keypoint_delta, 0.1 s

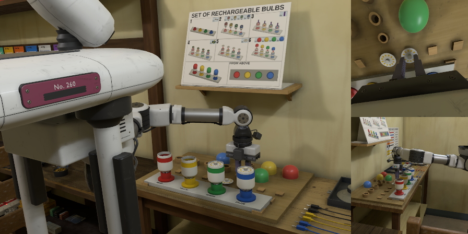R 210 520 1189, 0 100 0, 81 0 -58, 22. Base. Camera 1378, -2 23 97, 100 6 0

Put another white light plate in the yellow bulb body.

R500510499498500501498500501 B500500500
